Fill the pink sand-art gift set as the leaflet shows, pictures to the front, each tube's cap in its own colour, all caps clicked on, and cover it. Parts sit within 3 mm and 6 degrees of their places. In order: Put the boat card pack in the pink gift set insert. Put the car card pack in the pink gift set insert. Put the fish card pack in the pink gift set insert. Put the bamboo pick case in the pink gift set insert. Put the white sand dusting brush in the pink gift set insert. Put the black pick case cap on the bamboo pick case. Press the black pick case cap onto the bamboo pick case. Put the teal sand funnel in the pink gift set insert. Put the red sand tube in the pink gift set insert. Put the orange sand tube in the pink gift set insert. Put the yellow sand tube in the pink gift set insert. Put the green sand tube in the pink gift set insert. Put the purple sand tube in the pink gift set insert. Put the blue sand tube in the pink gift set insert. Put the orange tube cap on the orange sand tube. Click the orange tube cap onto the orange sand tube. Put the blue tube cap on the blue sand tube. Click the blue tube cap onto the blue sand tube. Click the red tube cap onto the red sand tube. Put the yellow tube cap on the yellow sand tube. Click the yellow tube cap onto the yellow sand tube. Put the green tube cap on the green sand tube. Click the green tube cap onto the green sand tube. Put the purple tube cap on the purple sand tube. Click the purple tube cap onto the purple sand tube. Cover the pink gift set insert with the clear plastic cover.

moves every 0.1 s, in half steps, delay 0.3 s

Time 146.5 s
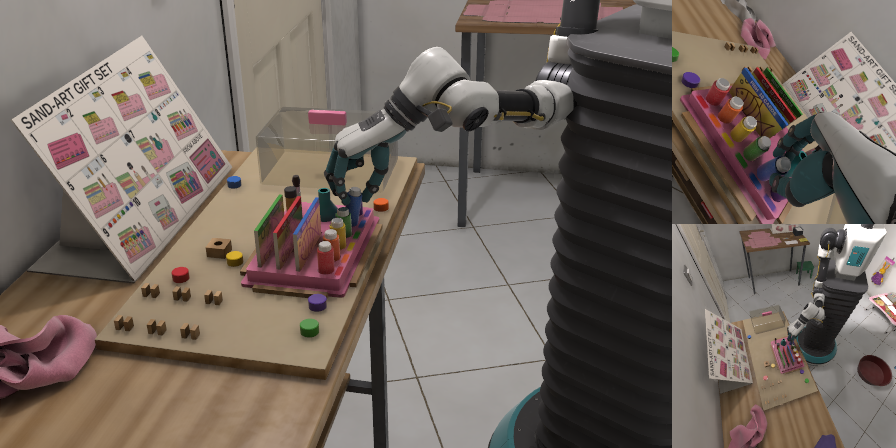C529 R498651551484599502403484484017t514530624i524562625m506561626r490543556l478542551e593629597

R492504502496500486500
R494506502498500488500
R498506500
R500506500
R502508498
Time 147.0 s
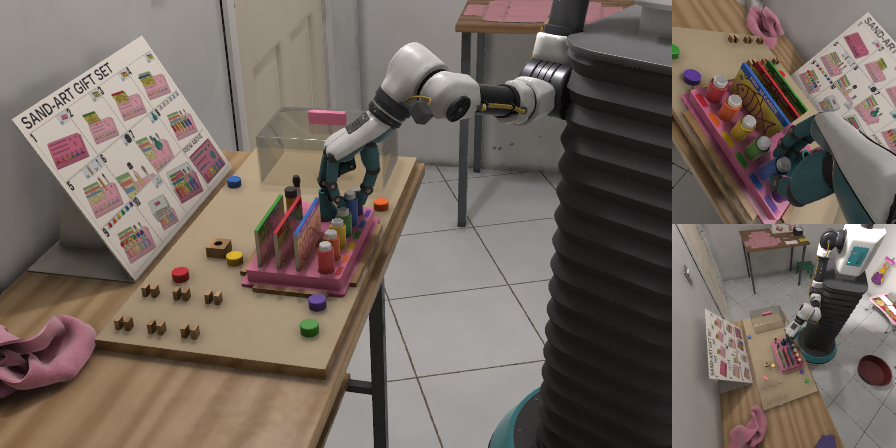C529 R496653551496600499401496484017t514530624i524562625m506562626r490543556l478542551e586629599

R502508500
R502506500
R502500500498500500500
hold
hold
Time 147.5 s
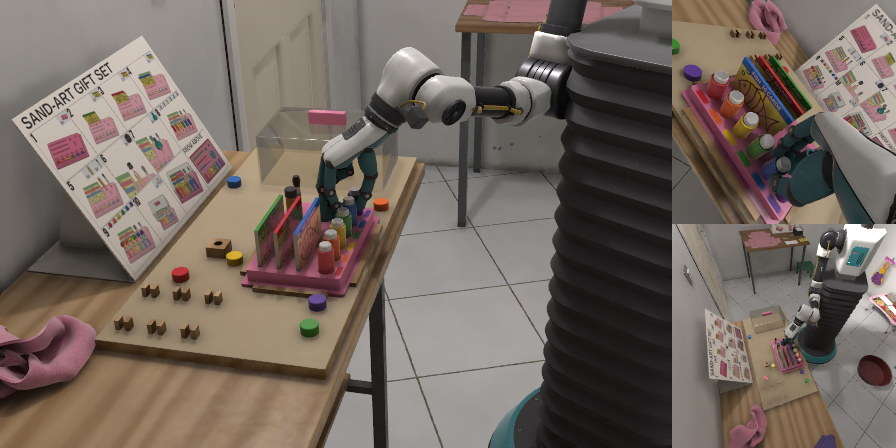C529 R496655551498600499401498484017t514530624i524562625m506561626r490543556l478542551e584629599

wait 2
Rt501508498i499495499m500496498
Rt500503499i500498499m500498499
Rt500499500i500501500m500501500
R502496498t500497500i500503500m500503500
R502484498t500495500i500505500m500505500
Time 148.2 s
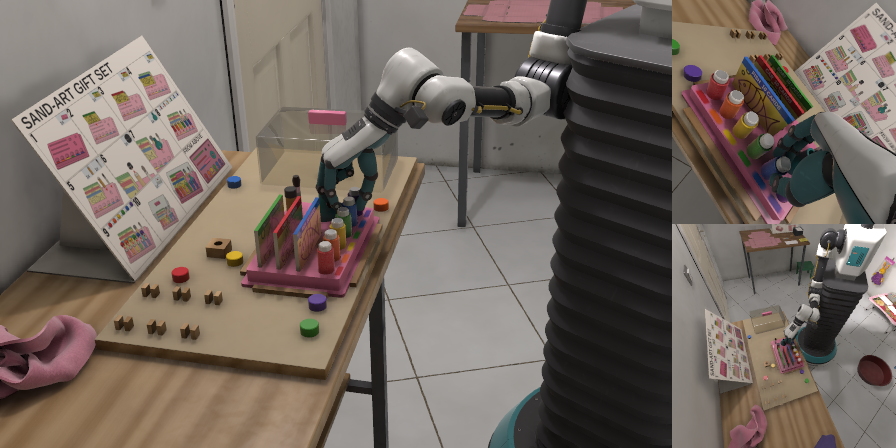C529 R496655551498600498401498484017t514530624i524562625m506561626r490543556l478542551e584629600

R502464500t500495500i500506500m500508500r500498503l500499501
R504438502t501499500i500504500m500505500r500497504l501498505
R508424510502502500500t501497500i500506500m500506500r500498506l500499504
R521436531502504498500i500504500l500499502
R535462555502506498500l500500502
R546500573502506498500r500500502
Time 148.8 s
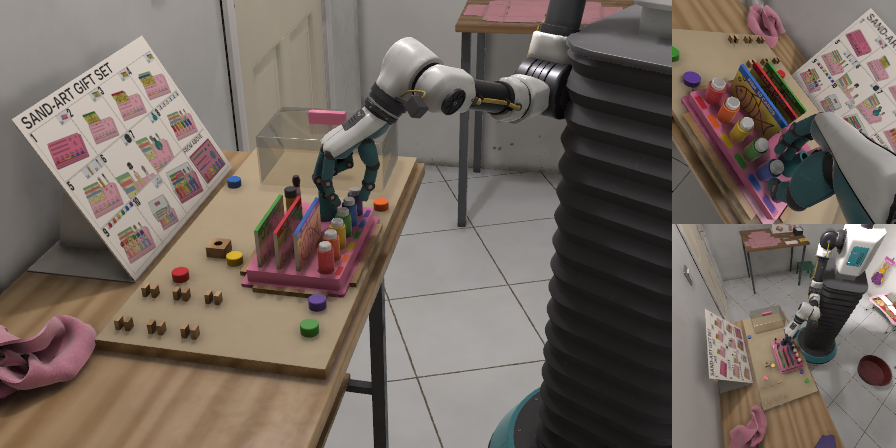C529 R496650551498600498401498484030t514524624i524569625m506569626r490541559l478540553e583628599

R550526579502508498500r500500502
R548548575502508498500r500500502l500500502
R541556563502508498500r500500502
R527552541
R516540520l501500501
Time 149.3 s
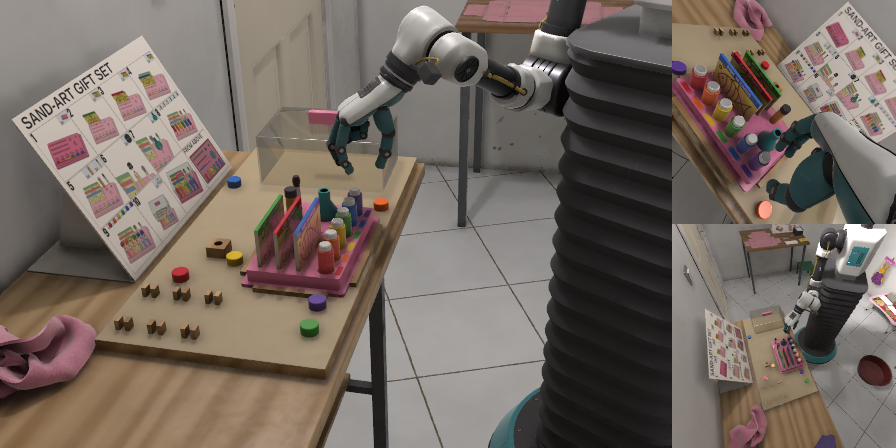C529 R502643563499600499401499488036t515522624i524572625m506573626r490540563l478540557e588630609

R506522506
hold
Rl500499501
hold
hold
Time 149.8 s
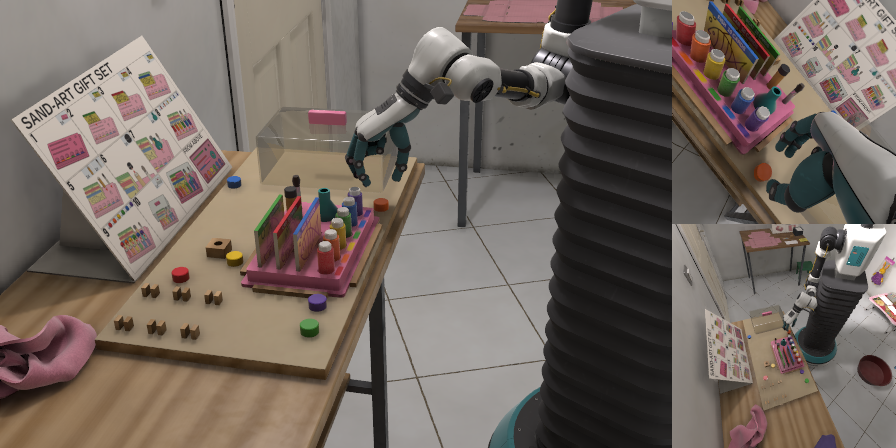C529 R510655575500600500400500492036t515521624i524572625m506573626r490540566l479540559e596631622

hold
hold
R498500498
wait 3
R502508498502502500500
R502520498
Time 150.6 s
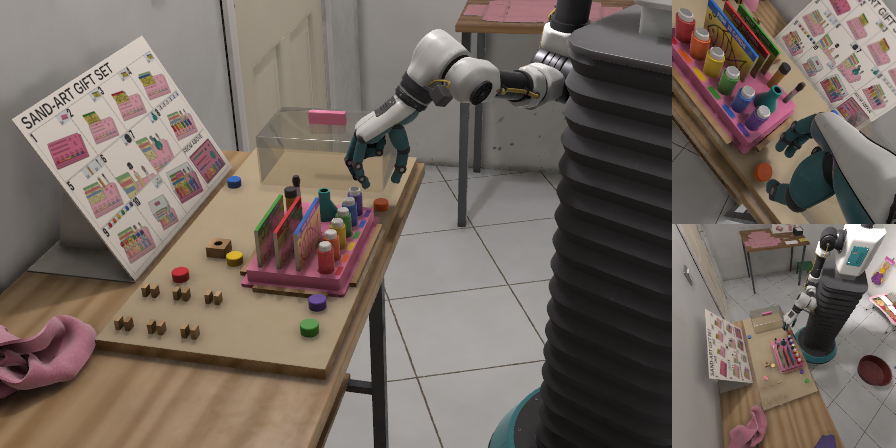C529 R509656575500600500400500492036t515521624i524572625m506573626r490540566l478539560e595631622

R502536496
R502542498m500499499
R502538498t500504500i499498500m500497499l500500499
R502530498i500495500m500495500l501500500
R502516498t500504500i500495500
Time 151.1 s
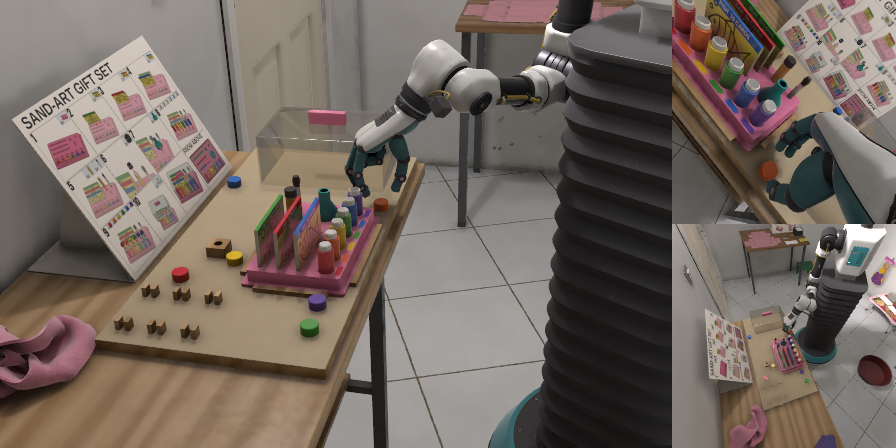C529 R509661575500600501400500493036t515521624i524573625m506573626r490540566l478539560e596631622

Rt500503500i500495500m500496500
Rt500503500i500495500m500495500
Rt500503500i500495500m500495500
Rt500503500i500495500m500495500
Rt500499500i500494500m500499500
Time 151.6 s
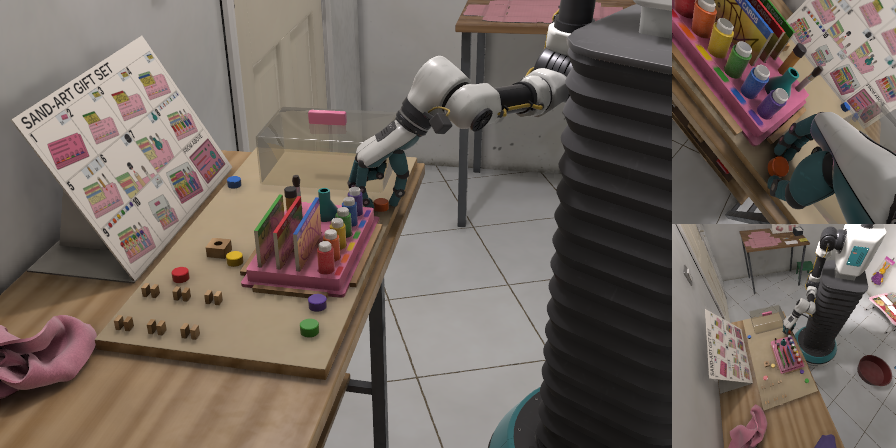C529 R509666575500600501400500493025t515526624i524566625m506567625r490540566l479539560e598631622

Rt500504499i500498499m500498499
Rt501510497i499498498m500496498r500501498l500500498
Rr500500497
R502488498500502500500t501509498i499497499r500500497l501500497
R500470498500504500500i499495499r500500497
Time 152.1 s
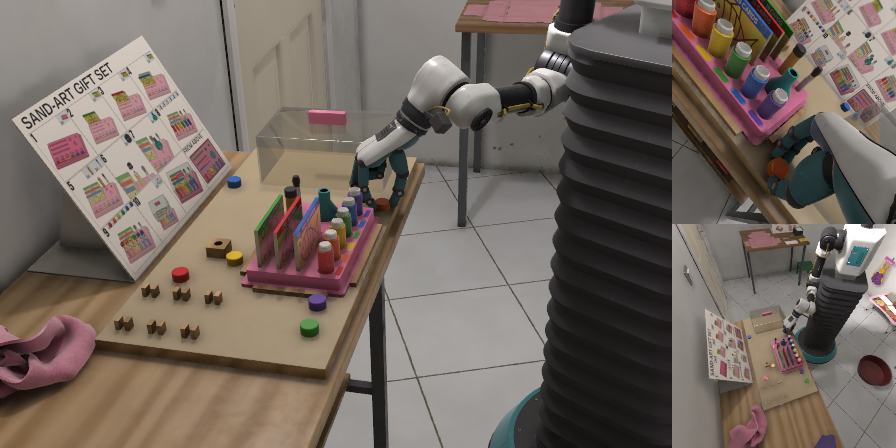C529 R509666575500600501400500493021t515527624i524562625m506563625r490540566l479539560e598631622

R498448492500512500500m500495498r500500497l501501497
R494428484500526500500t500508498r500500497
R491420472500536500500t500509498r500500497l500500498
R485422460502540500500t500510498r500501497l500500498
R479434452502540500500t500511497m499494498l500500498
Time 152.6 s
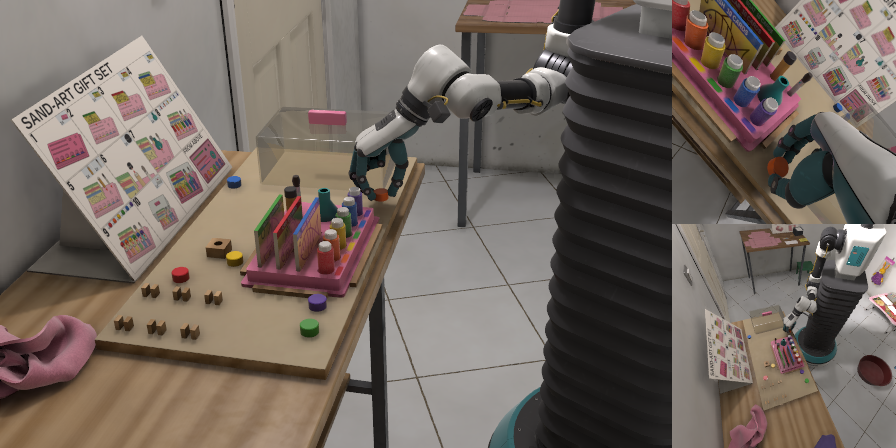C529 R509661574500600500400500497020t516528624i523562625m507563625r490540562l479539556e597631620

R475442443502542500500t500512497i499494498r500501498l500501498
R473452437500540500500
R472458431500540500500r499501499l500501499
R472466429502540500500r499501499l500501499
R470474425502542502500
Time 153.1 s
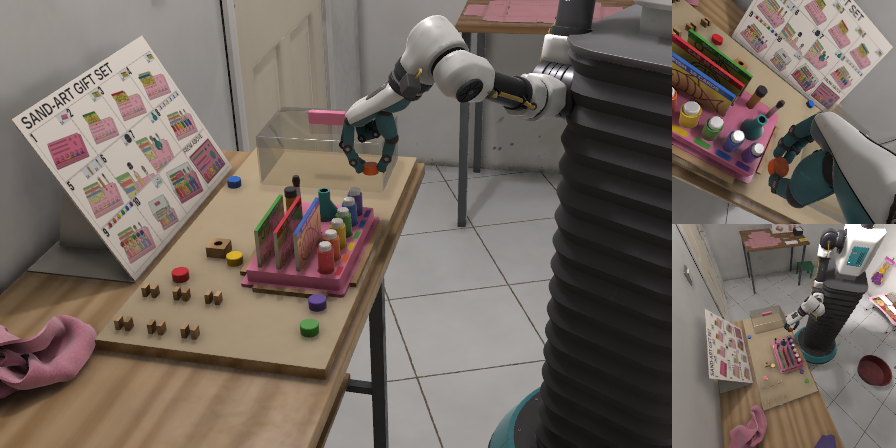C529 R504643563500600501406500533019t515529624i523562625m506563625r490541557l479540552e590629597

R468484423500542502500
R468492423500540502500
R470498425500538500500
R472506425500538500500
R473516435498536500500
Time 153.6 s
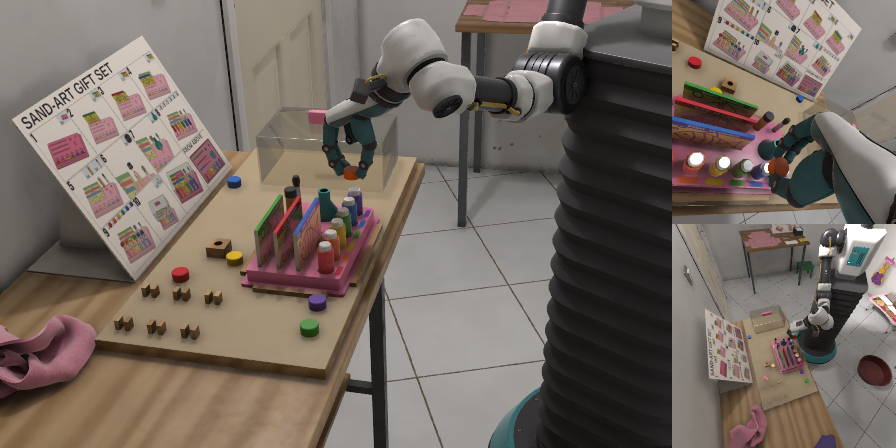C529 R496637545500600501423499564019t515529624i523562625m506563625r490542556l478541551e578618575

R479524448498530502500
R483530458500526502500
R489534470500518500500
R494536482498510500500
R500526494
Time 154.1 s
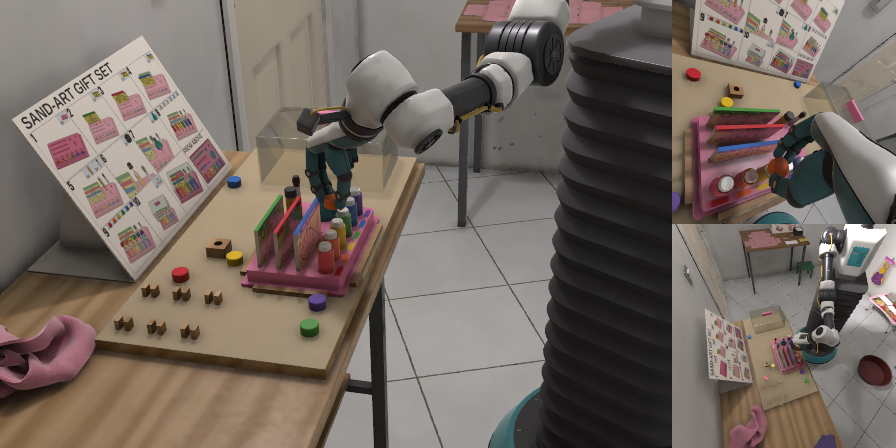C529 R489641530500600501444499583019t515529624i523562625m506563625r490542556l478541551e564600561

R504510498
hold
hold
hold
hold
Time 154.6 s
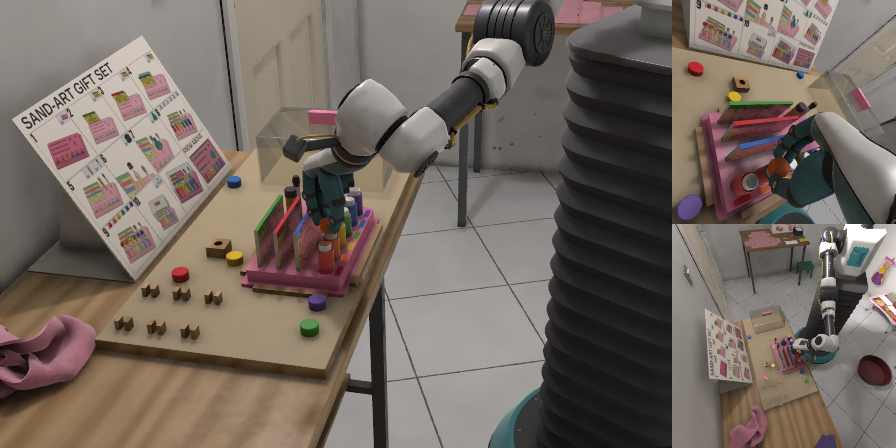C529 R487648525500600501451499587019t515529624i523562625m506563625r490542556l478541551e559590556

hold
hold
R504496502
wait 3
R504494498502500500500
R504494496
